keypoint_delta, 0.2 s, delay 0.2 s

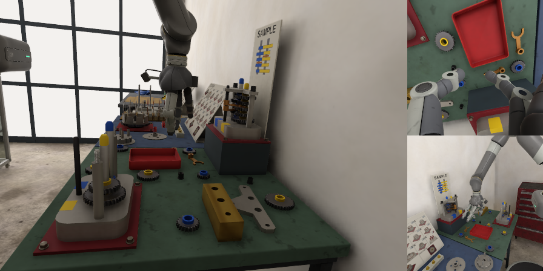R -79 160 728, 0 100 2, 11 -2 99, 39, tips 0 -33 176, 30 125 157, 0 30 178, -30 125 157. Base. Camera 300, 2 25 97, 100 -8 0

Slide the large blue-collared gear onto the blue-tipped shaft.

R533539595520501501476499507t500499499i500500500m500500500r500499500
